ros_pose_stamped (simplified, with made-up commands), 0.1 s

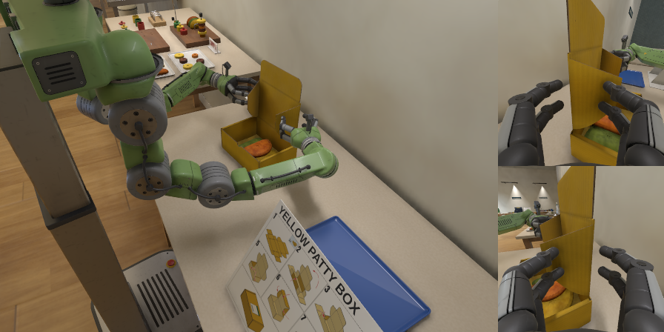R 607 -124 996, 40 91 -10, 91 -41 0, 60, tips 18 -40 146, 18 36 147, -18 36 147, -18 -36 147. L 606 124 996, 41 -91 -9, -91 -41 0, 60, tips 18 40 146, 18 -36 147, -18 -36 147, -18 37 146. Base. Camera -75 -823 1618, 44 63 -65, 82 -57 0
right_pose: {position: {x: 0.6066, y: -0.1236, z: 0.9961}, orientation: {x: -0.621, y: -0.404, z: -0.563, w: 0.366}}
right_gripper: {position: 0.0602}
right_thumb: {thumb_x: 0.0183, thumb_y: -0.0405, thumb_z: 0.1461}
right_index: {index_x: 0.0184, index_y: 0.0357, index_z: 0.1467}
right_middle: {middle_x: -0.0184, middle_y: 0.0355, middle_z: 0.1465}
right_ring: {ring_x: -0.0184, ring_y: -0.0362, ring_z: 0.1466}
left_pose: {position: {x: 0.6060, y: 0.1236, z: 0.9958}, orientation: {x: 0.622, y: -0.401, z: 0.566, w: 0.365}}
left_gripper: {position: 0.0600}
left_thumb: {thumb_x: 0.0183, thumb_y: 0.0404, thumb_z: 0.1459}
left_index: {index_x: 0.0184, index_y: -0.0356, index_z: 0.1466}
left_middle: {middle_x: -0.0184, middle_y: -0.0359, middle_z: 0.1466}
left_ring: {ring_x: -0.0184, ring_y: 0.0369, ring_z: 0.1464}
base: {forward: 0.0000, left: 0.0000, turn_left: 0.000}

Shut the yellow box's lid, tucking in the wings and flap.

right_pose: {position: {x: 0.6121, y: -0.1140, z: 0.9962}, orientation: {x: -0.586, y: -0.454, z: -0.530, w: 0.412}}
right_gripper: {position: 0.0657}
right_thumb: {thumb_x: 0.0183, thumb_y: -0.0448, thumb_z: 0.1461}
right_index: {index_x: 0.0184, index_y: 0.0369, index_z: 0.1467}
right_middle: {middle_x: -0.0184, middle_y: 0.0366, middle_z: 0.1465}
right_ring: {ring_x: -0.0184, ring_y: -0.0369, ring_z: 0.1466}
left_pose: {position: {x: 0.6124, y: 0.1140, z: 0.9968}, orientation: {x: 0.588, y: -0.453, z: 0.531, w: 0.408}}
left_gripper: {position: 0.0652}
left_thumb: {thumb_x: 0.0183, thumb_y: 0.0444, thumb_z: 0.1469}
left_index: {index_x: 0.0184, index_y: -0.0368, index_z: 0.1466}
left_middle: {middle_x: -0.0184, middle_y: -0.0374, middle_z: 0.1466}
left_ring: {ring_x: -0.0184, ring_y: 0.0380, ring_z: 0.1461}
base: {forward: 0.0000, left: -0.0001, turn_left: 0.000}
